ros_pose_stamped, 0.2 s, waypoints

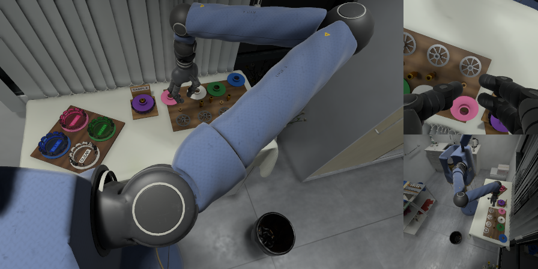R 608 -351 1127, 1 0 -100, -38 93 0, 22, tips 0 -23 176, 15 21 178, -15 22 178. Base. Camera -48 -267 1908, 50 -14 -86, -16 -99 7
pose: {position: {x: 0.6077, y: -0.3508, z: 1.1271}, orientation: {x: -0.192, y: 0.981, z: -0.001, w: 0.003}}
gripper: {position: 0.0215}
thumb: {thumb_x: 0.0000, thumb_y: -0.0228, thumb_z: 0.1765}
index: {index_x: 0.0152, index_y: 0.0208, index_z: 0.1779}
middle: {middle_x: -0.0152, middle_y: 0.0215, middle_z: 0.1781}
base: {forward: 0.0000, left: 0.0000, turn_left: 0.000}

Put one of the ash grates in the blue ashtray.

pose: {position: {x: 0.6095, y: -0.3523, z: 1.1255}, orientation: {x: -0.192, y: 0.981, z: 0.000, w: 0.003}}
index: {index_x: 0.0152, index_y: 0.0205, index_z: 0.1775}
middle: {middle_x: -0.0152, middle_y: 0.0219, middle_z: 0.1782}
base: {forward: 0.0001, left: -0.0001, turn_left: 0.000}
